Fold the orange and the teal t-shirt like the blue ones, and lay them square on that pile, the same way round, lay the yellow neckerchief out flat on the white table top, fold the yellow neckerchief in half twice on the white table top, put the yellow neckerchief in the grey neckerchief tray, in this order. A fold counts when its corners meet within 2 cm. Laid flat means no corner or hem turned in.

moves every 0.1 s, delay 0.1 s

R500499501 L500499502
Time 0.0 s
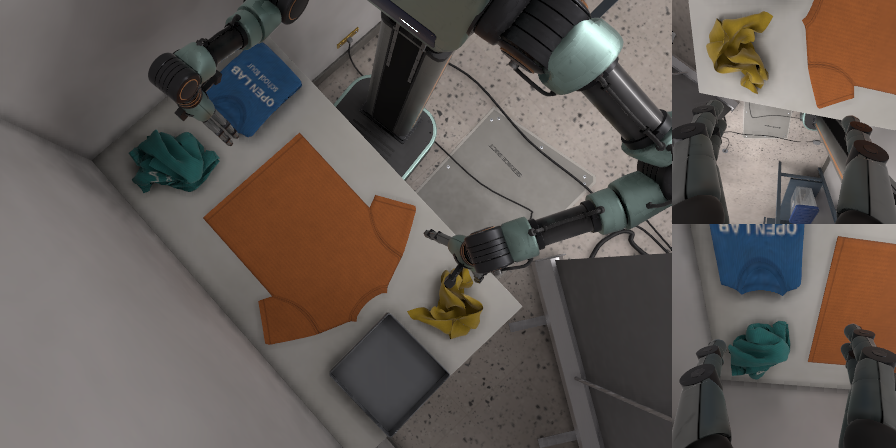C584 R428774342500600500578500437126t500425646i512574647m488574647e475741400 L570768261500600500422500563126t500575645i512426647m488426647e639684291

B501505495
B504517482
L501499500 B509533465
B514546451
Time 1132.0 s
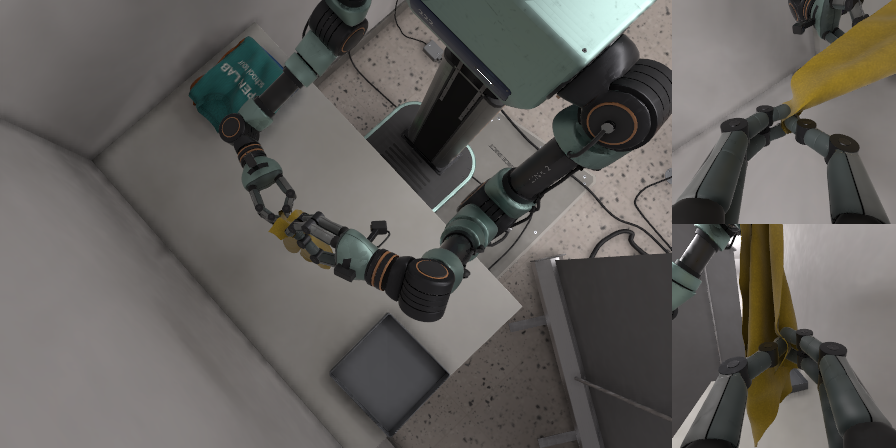C584 R476748280545476414412500453000t500497645i512504647m488504646e508736377 L487696268417538541505578438000t500509644i512499645m488497643e581731278

R500499504501500501500 L505502496503499499500
R499497505502500501500 L506504496505499498500
R498495507503500501500 L507506495507499497500
R497492509503499502500 L507507495508498496500
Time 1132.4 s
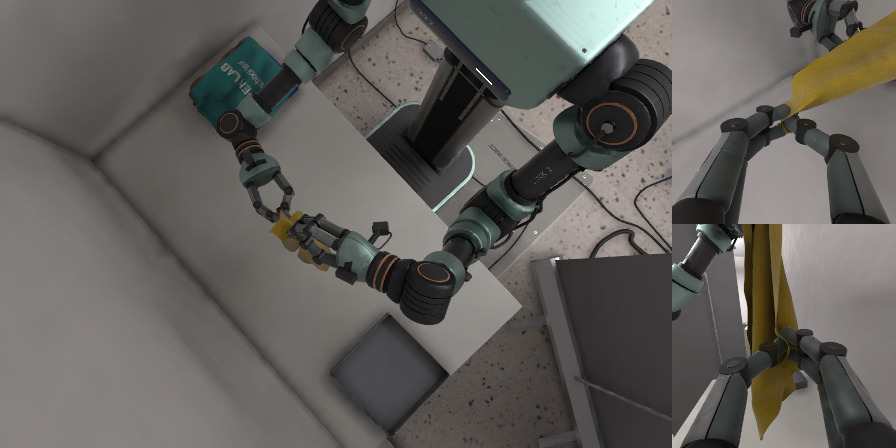C584 R474747281546478414412500453000t500497645i512504647m488504646e508736379 L487697268418538542508581442000t500509644i512499645m488497643e582731277

R496491510503499502500 L507508494509498495500
R496489510503500502500 L507508494509498495500
R496489510503500502500 L508508494510498495500
R496489509503500502500 L508509495510498495500
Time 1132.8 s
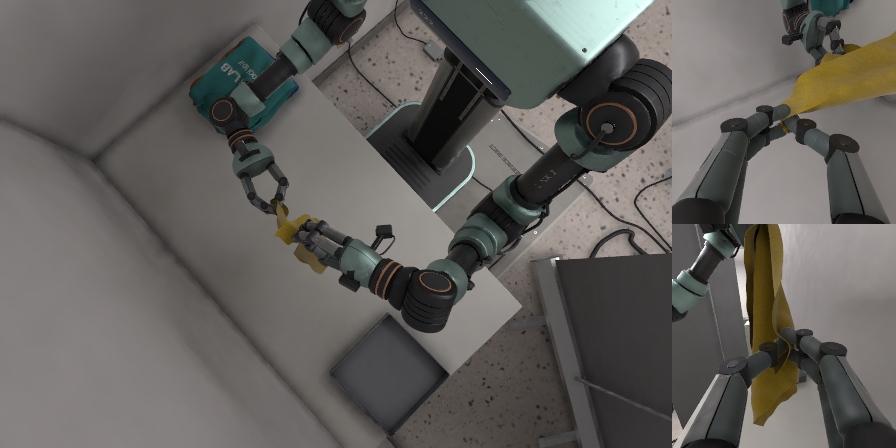C584 R472743286546483413412500453000t500497645i512504647m488504646e507737383 L489699266419538545515587453000t500509644i512499645m488497643e586731274

R497489509503500502500 L508509495510498495500
R497489509503500502500 L507509495510498495500
R497489509503499502500 L507508496510498495500
R496490509503499502500 L506508496510498495500
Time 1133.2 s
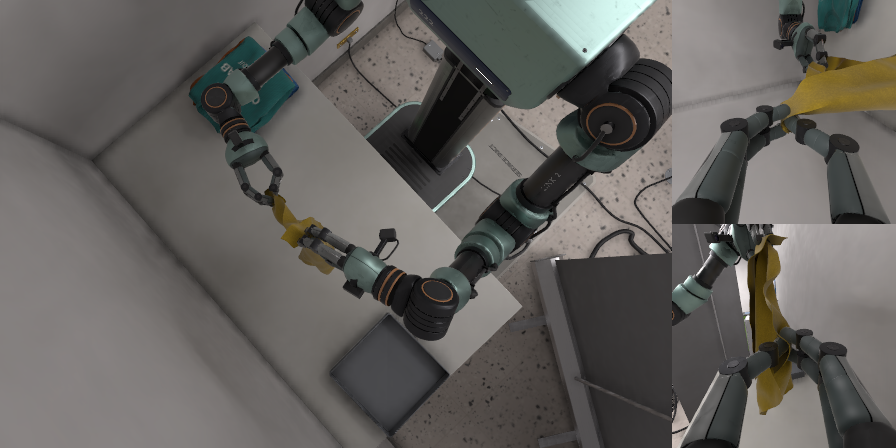C584 R469738290547488412412500453000t500497645i512504647m488504646e506737388 L491702265421537548523592467000t500509644i512499645m488497643e590731272

R497490508503500502500 L506508496511498495500
R498490507503500501500 L506509496510498495500
R499489507503500501500 L507508497510498495500
R499489507504499502500 L506508497510498495500
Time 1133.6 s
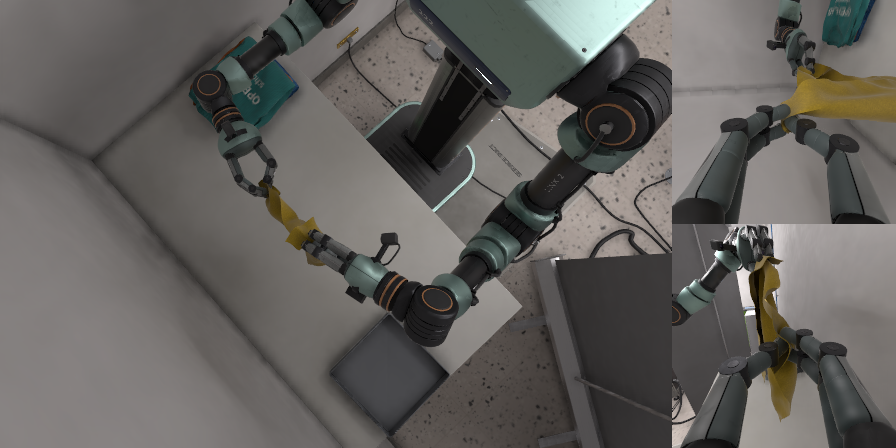C584 R467734293547493412412500452000t500497645i512504647m488504646e503736393 L493705264422536551531593481000t500509644i512499645m488497643e593731271

R500489506504499502500 L506508498510498495500
R500489505503500502500 L505509498510498495500
R500490505503500502500 L505509498510498495500
R500490505503500502500 L505508498510498495500
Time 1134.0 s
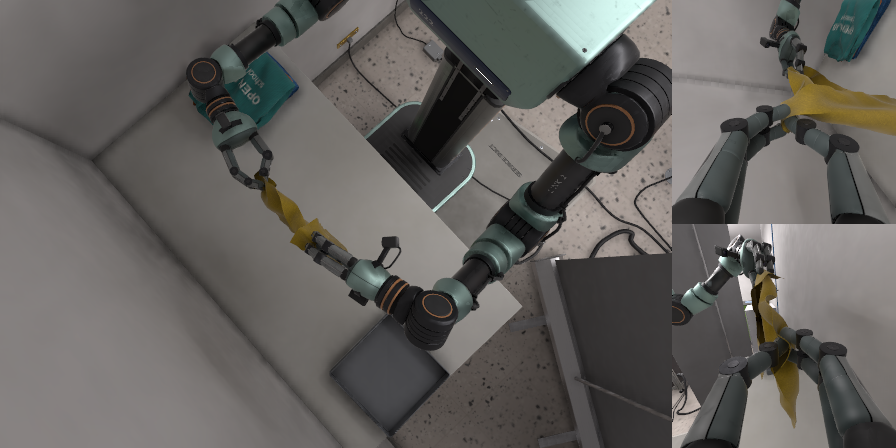C584 R466729296548499412412500452000t500497645i512504647m488504646e501735396 L494708264423534554538592496000t500509644i512499645m488497643e595731270

R500489504503499502500 L505508498510498495500
R501489503504499502500 L505508499510498495500
R502490503504500502500 L505508499510498495500
R503490503503500502500 L505508499511498495500
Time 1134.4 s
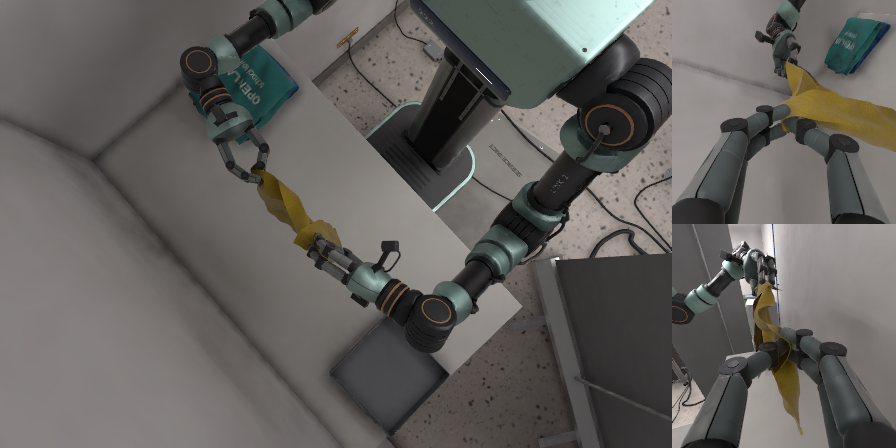C584 R465725298548505413412500452000t500497645i512504647m488503646e498734399 L495711263424532557545589511000t500509644i512499645m488497643e597732270

R503490502503500502500 L505508499511498495500
R503490501503499502500 L504508500509498495500
R503494500 L503506500506498497500
R503498499501500501500
